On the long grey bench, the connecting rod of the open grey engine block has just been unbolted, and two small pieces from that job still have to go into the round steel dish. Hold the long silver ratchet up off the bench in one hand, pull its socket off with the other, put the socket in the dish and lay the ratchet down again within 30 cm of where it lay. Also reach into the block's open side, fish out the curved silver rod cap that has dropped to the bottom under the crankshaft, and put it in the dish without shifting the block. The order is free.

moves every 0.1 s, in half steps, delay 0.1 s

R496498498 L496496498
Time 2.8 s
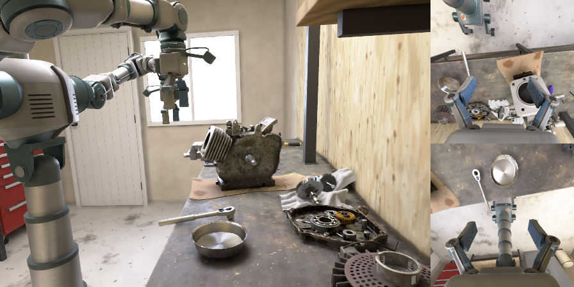C509 R474504430501600500480500402096e430459363 L453522518499600500521500598096e406458582

L498496499
L499496502497494501500
L503494506495488502500
L508490511492480503500e490508506
L512486515488472505500e486510509
R496496498 L515484519482466509500e482518513
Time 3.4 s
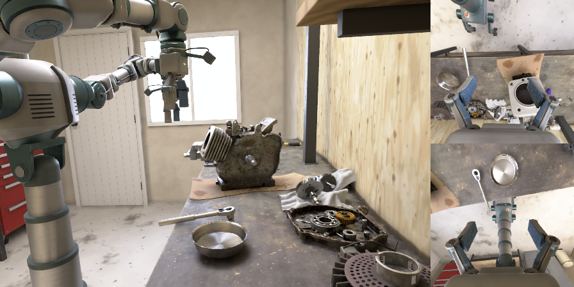C509 R474504430500600500480500402096e430459363 L454521519498600496512504599096e405460583

L517484523477460510500e481528515
L521484525476456512500e482536518
L524482526472454515500e487542516
L528482524468452517500e490546515
L531484523465452520500e496548512
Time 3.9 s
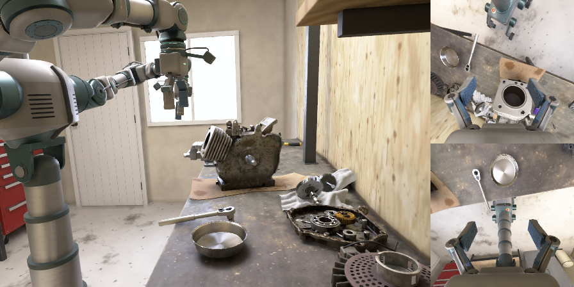C509 R474504430500600500480500402096e430459363 L461517526493596472472525593096e399469588

L534486522463454523500e502552510
L535484519462456525500e510558507
L537484515461460527500e518562505
L540484510460464529500e525556500
L545484505462468530500
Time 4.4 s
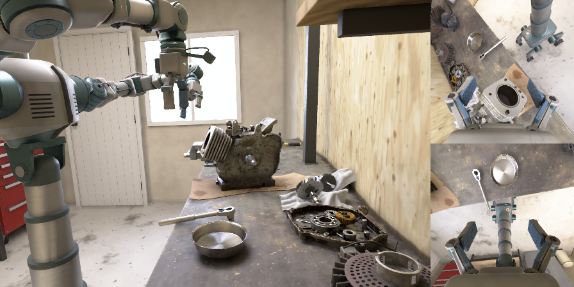C509 R474504430500600500480500402096e430459363 L472513532492577436430541558096e400483590

L546482502464472529500
Re503502506 L547480500467476528500e541536487
L546476499471480525500e541524487
L548470496471480525500e544520485
L543474496474484523500e544514485
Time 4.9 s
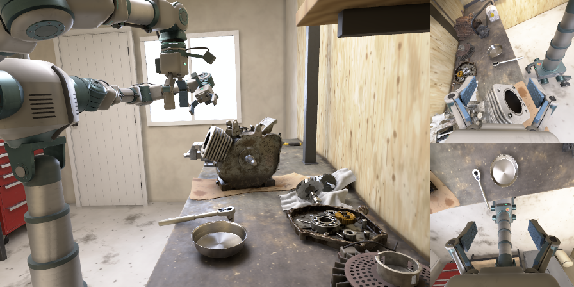C509 R474504430500600500480500402096e430459362 L485509533493550414409532526096e409493588

L537476495481488519500e540506485
L531474496485492515500e535502485
L525476495489492512500e530500486
L520478497490494511500e524500488
L513484498492496507500e519500490
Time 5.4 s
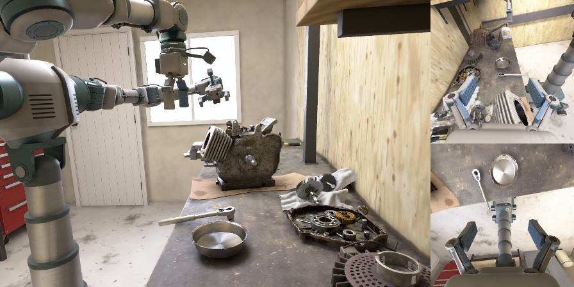C509 R474504430500600500480500402096e430459362 L496503532495533406402518511096e418494584

L506490497496498503500e515500492
L500494496499498502500
L496496498
hold
L496496498
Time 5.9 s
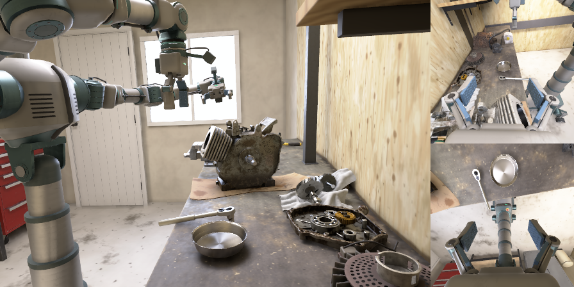C509 R474504430500600500480500402096e430459362 L498501532496529404401514508096e420494583

hold
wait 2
L493494496
L493492496
hold
hold
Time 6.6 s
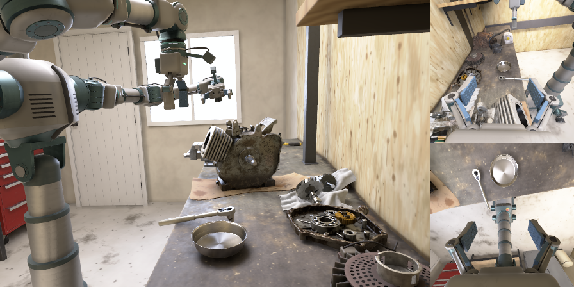C509 R474504430500600500480500402096e430459362 L498500532496529404401514508096e420493583

hold
B500502500
B500508498
B501518496
L498500504 B501529494
B501539492
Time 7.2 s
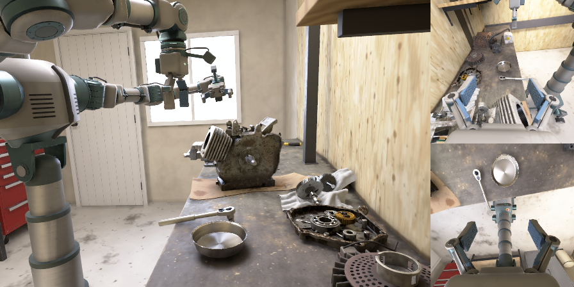C509 R475504432501600501479501402096e431459369 L499499534495530405401514509096e423494589

B501547490
B502554489
B502560488
B502563486
B503565486
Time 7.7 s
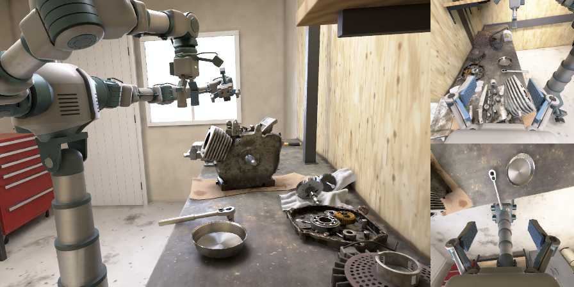C509 R481504454500600500476501403096e435459391 L509500555492529405402514513096e433494610

B503565486
B502564486
B502561487
B502557488
B502551489
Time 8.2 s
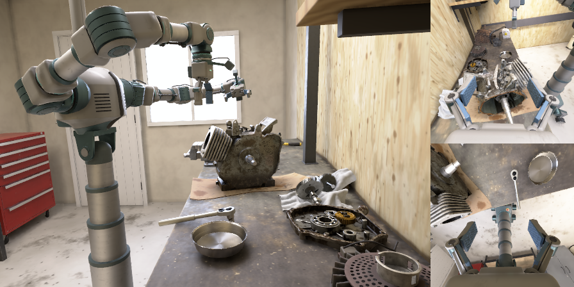C509 R491504486500600500470500405096e441459425 L525501585486529405403514518096e453493645

B502544491
B501535493
B500526495
B500515497
hold
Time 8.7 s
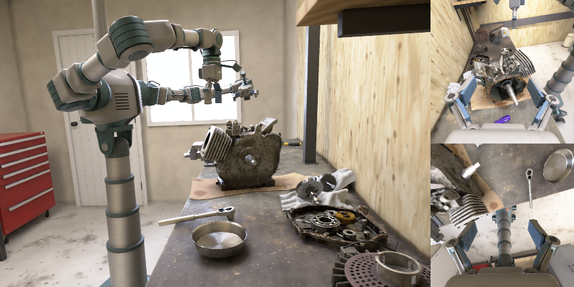C509 R497504501500600500467500406096e443459437 L533501599484529406403514521096e462493659

hold
hold
hold
hold
hold
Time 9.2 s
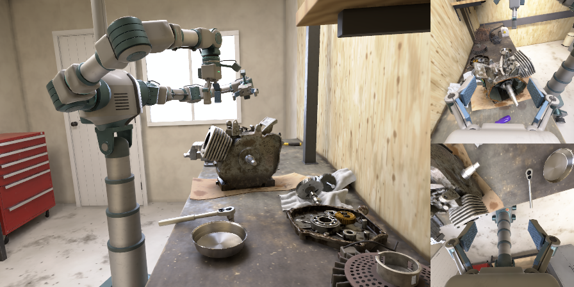C509 R496504499501600501467501406096e444459439 L533500597484530406403514521096e462493660

hold
hold
hold
hold
R511510492509512505495 L497538496499496502485 B500500500
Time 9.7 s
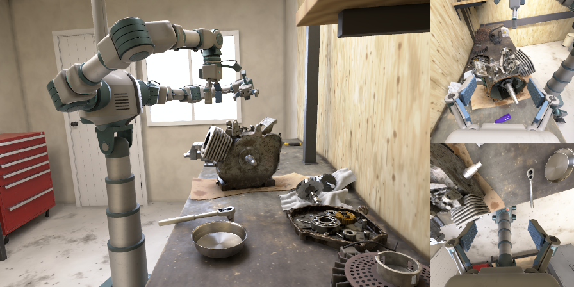C509 R497504502500600500467500406096e444459440 L534500600484529406403514521096e463493660

R525524491518524509491 L498580499497494505470
R532532490520528513500 L501598503495492506500
R534532491520528513496 L504596502495492506473
R531530493521528511500 L501596503496492507500
R531528493520528508496 L498594499497492505482
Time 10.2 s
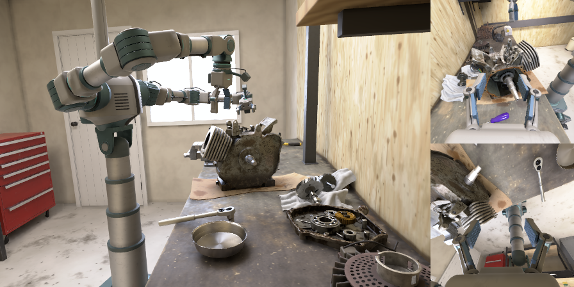C509 R505512500492598517446510416083e447469439 L534523600488524404402509515051e461499661

R530528491519528510500 L498594499497492505500
R530528491521526511496 L499596497497492505490
R531528492521526511500 L500596491497492505500
R534530491519528510496 L500594487497492505500e526542473
R531528492519528510500 L499592484497494505500
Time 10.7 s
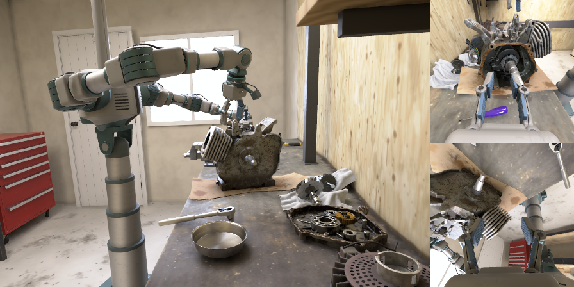C509 R515520498489592539425518436072e450479439 L535550599494520402400504507034e464509656

R531528492519528510496 L499586477497494505500
R531528492521528511500 L499572459
R531528492521528511496 L500554444499496502500
R531528492519528510500 L501532433
R531530493519528510495 L499516434
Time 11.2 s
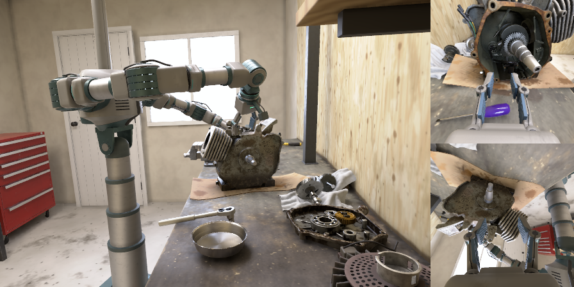C509 R525529496492581558409518462061e451489441 L536571589497517401400500503034e469520648

R530536502519528510500 L497504458
R528546515519526510500 L497496485
R519554533512518507500
R506556548505510503497
R498554555502504501500
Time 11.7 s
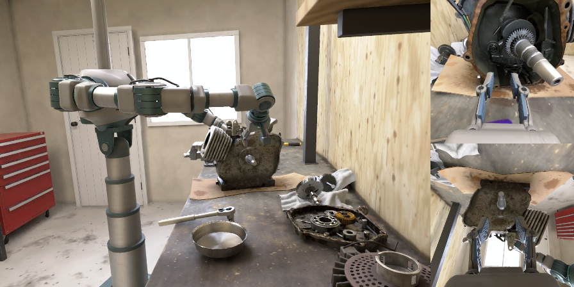C509 R533542500499570571402514484053e454500447 L536572581498517402400500502034e469521647

R495546552
R495526531501500498500 L496496498
R495506509
hold
hold
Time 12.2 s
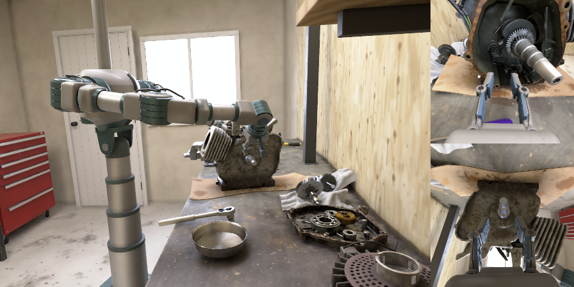C509 R533551509499570572402514485052e455504451 L536573582498517402400500502034e470521647

hold
hold
R492494498
R490492497
hold
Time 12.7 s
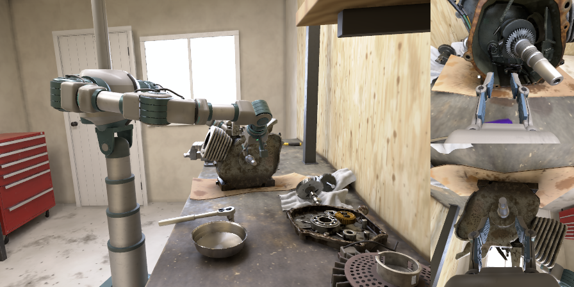C509 R532550509499570572402514485052e454504450 L536573582498517402400500502034e469521647

R495496497
hold
hold
L483508464497500501500
L470518428496500500503
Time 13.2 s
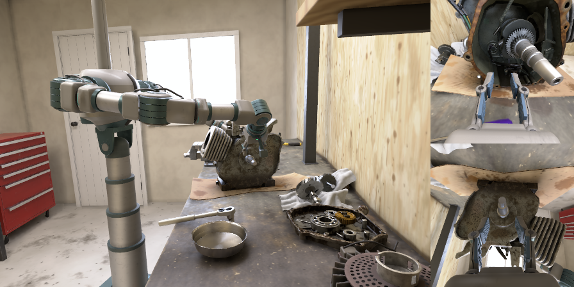C509 R532550509499570572402514485052e454504450 L535574579498516401400500502034e469521647

L470518416494500499500e506522480
L477514424e509518478
L484510431e512516477
R495500502500500500497 L491506439502500501500
R495516513 L495502450
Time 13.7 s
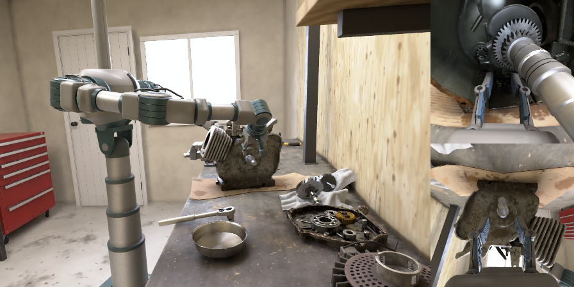C509 R532550509499570572402514485049e454504450 L530578559497514401400500503037e471526643

R495536527498500499496 L495502459503498499500
R494544533 L495502466503498499500
R495540531500498500495 L495506461504500500500
R498536526 L497506462
R498528521 L496506464503500499500
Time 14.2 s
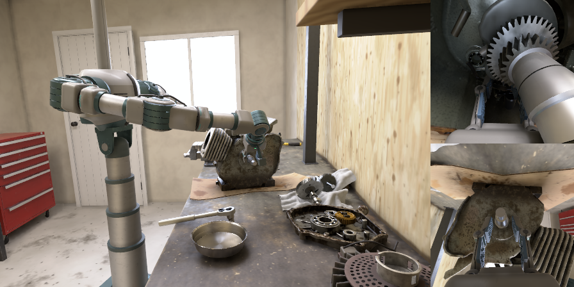C509 R532561517498570571402513484040e456510458 L530579550498516401400499502036e473527640

R496514512 L496504478
hold
hold
R496496498498500499478
hold
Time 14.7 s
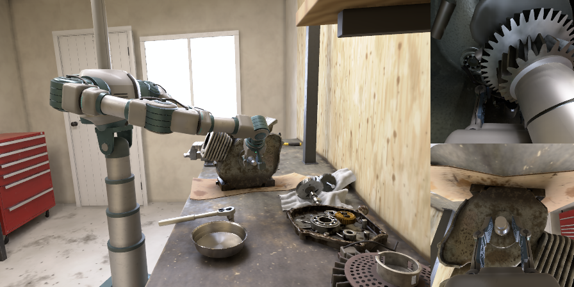C509 R532564519498570571402514484039e456511459 L529579547498517401400500502036e474528638

hold
hold
hold
hold
hold
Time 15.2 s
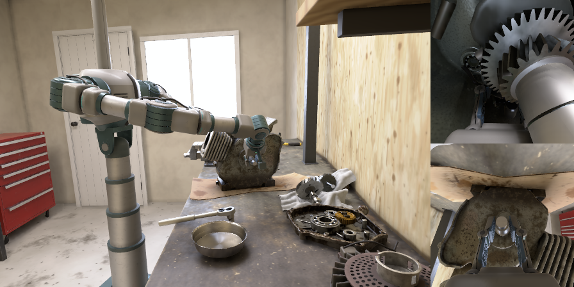C509 R532564519499571571402514484028e456511459 L530579547498517401400500502037e474528639

L497498501
R494496499501500498500
R494496499504500488500 L499498502499498497500
R494496499505500478500e488504462 L504498502497496496497
R494496499505500473500 L504498502497496496500
R495496502505500473500 L505498503497496496497
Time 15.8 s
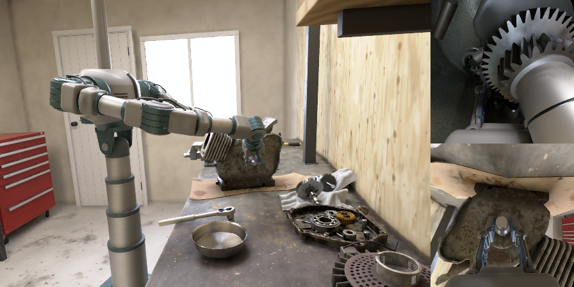C509 R532564519508569572405527485028e453511452 L530579547500515401400501501034e473528639

R495496502507500474500 L505498503496496495500
R493496501506500476500 L505498503
R493496501503500486500 L503498504499498497500
L503498504499498497500
R495496502501498498500
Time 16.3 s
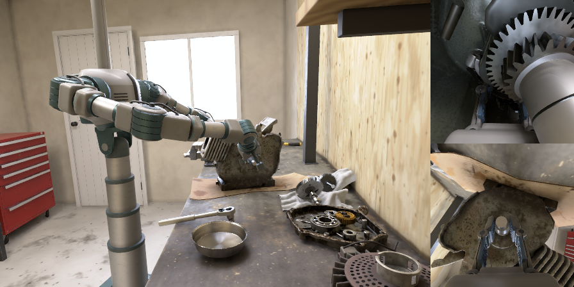C509 R532563519519565574410542486028e450514445 L531579547502513401400503498034e473529638

hold
hold
L498500504500500500486
hold
hold
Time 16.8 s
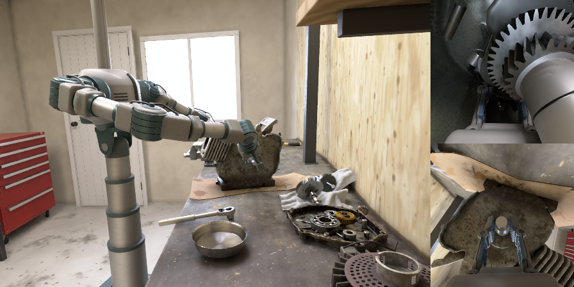C509 R532563519519565574410542486028e450514445 L531579547502513401400502498025e473530638

L495500502
hold
L493500501501500498490
L493500501501502498490
L491500500500502496490
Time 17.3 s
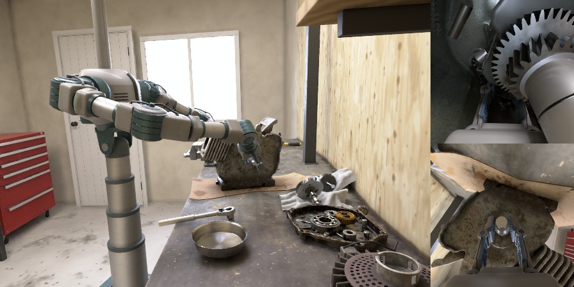C509 R532564519519565574410542486028e450514445 L532579547503513401400502497021e473529638

hold
hold
hold
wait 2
R495496502504498484500 L495498502499502497500
R495496502505498469500 L497496501498502499500
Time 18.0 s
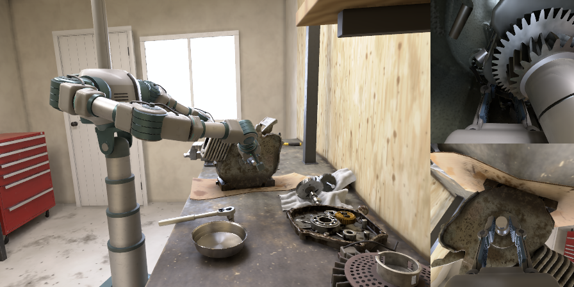C509 R532564519521563575412545486028e449515443 L533579547503512401400502497021e473530638

R495496502507500461500 L501496503
R495496502507500461500 L501496503499500502500
R495494502507498461500 L501494503
R495492502507498461500 L505490503497500501493
R493492501507498461500 L505490503497498501500
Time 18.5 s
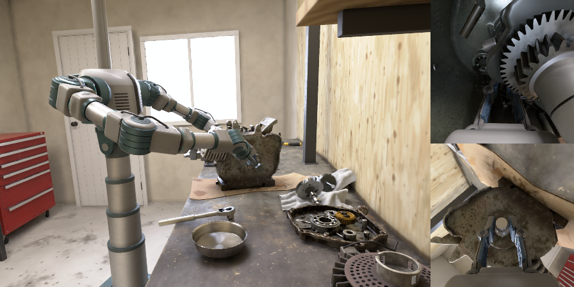C509 R533564519541548577433574489027e441523436 L534578547502511401400501498013e473530637

R492492503507500465500 L506490501499498502500
R492492503505500478500 L508486502498500504500
L512482502495500504500
L514480503495498502500
L512482502496496498497
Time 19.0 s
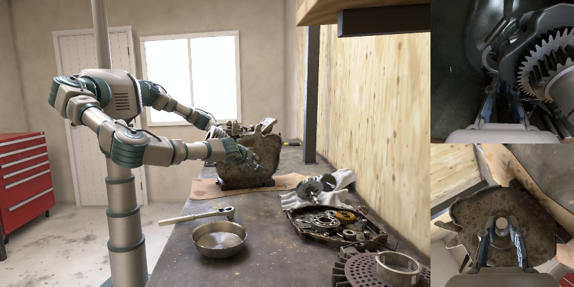C509 R533564518548539578446584491027e437529435 L539576548503508400400497497008e475530635

L510486503499494488500
L508490502500492482500
L504494500500494487500
hold
hold
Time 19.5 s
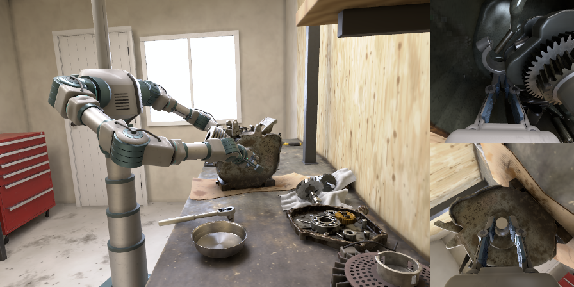C509 R533564519548539578446584491027e437529435 L541575549509507401401506492008e474531636

hold
hold
hold
L493492501
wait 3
L497502501500500500500
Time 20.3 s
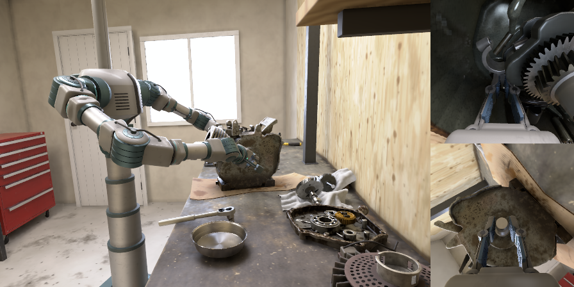C509 R533564519548539578446584491027e437529435 L541574549509507401401506492008e474530636

L499510502501498503500
L496512507
L494508515500498500500
L492504528500496500500
L489502537500494500500
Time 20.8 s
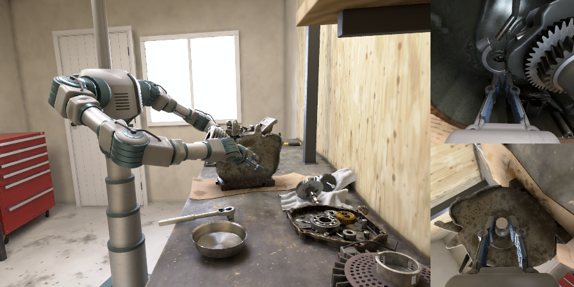C509 R533564519548539578446584491027e437529435 L541578552511508401401505490008e472532637

L484496548500494500500
R493494501502498501500 L481494558e488484527
R492494503499498515500 L483492563
R492494503498500530500 L483490566500502500500
R493494501496500538500 L484488569502502501500
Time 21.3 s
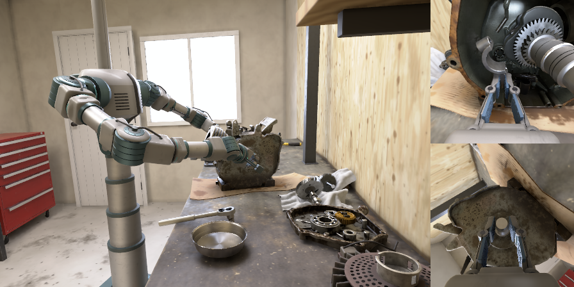C509 R533564519544545578437577490027e440526436 L538577568513508401401505487008e468527645

R493494501494498537500 L485486571503504504500
R493494501494498537500 L486484574504506502500
R493492501493498539500 L488484566504508502500
R493492501493498539500 L491488538
R493492501494498537500 L494492511
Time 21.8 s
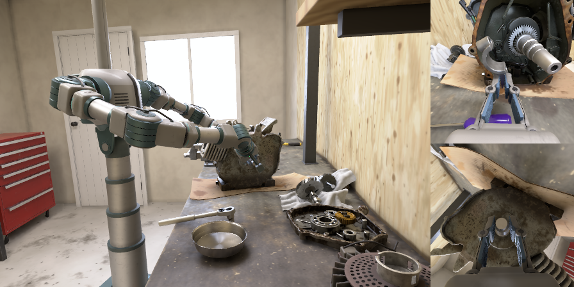C509 R532564519524562575414549487027e448516442 L536575586508511401400503492008e465523650

R493492501494498537500
R493492501494498533500
R493492501496498520500
hold
hold
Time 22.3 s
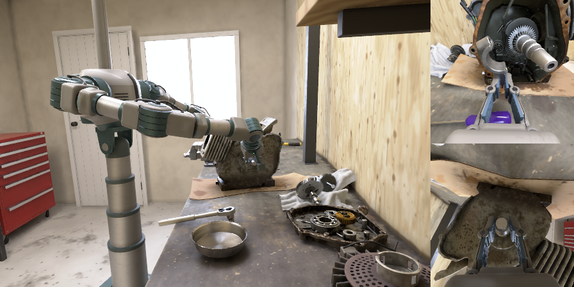C509 R532564519509568572405527485027e453512451 L536575586508511401400503492008e465523650

R493492501500500500519 L493470510508510489500
R493488496500498500520 L492446520516520479500
R491468475 L490436524518522478500
R490452450 L488436519518522478500
R480446435497500501500 L485432510518524478500
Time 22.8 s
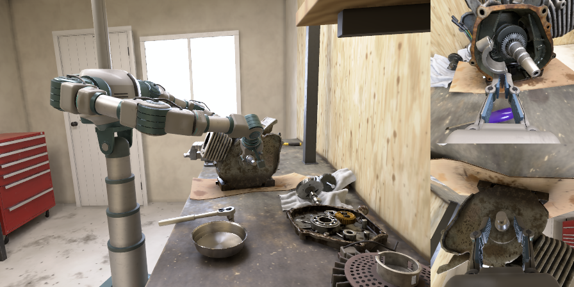C509 R531558514508569572405527485047e452509446 L534563591496523403402519509008e465514654

R467448433491498500500e483460446 L485428503518524478500
R448458436484494501500e475448440 L482426495518524478500
R430468440477492501500e469448439 L479424489518524478500
R420476442472490501500 L479422484518522478500
R417478443470490500500 L480418483517522477500
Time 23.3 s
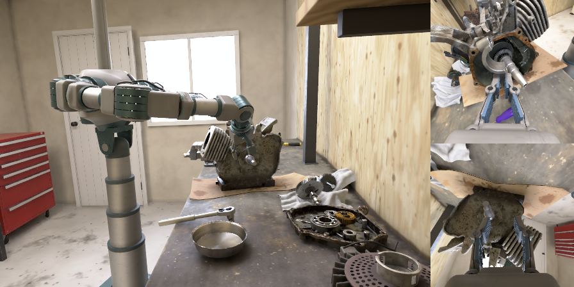C509 R517548497505580560406524476047e442496427 L530544589482542411413535534008e463503659

R415480442470490500500 L479420480517524477500
R415480442470490500500 L479420480518524478500e512472495
R415482442468490501500 L479420480518522478500
R415480442468490501500 L479420480517522480500
R415480442470490500500 L477426474517524480500
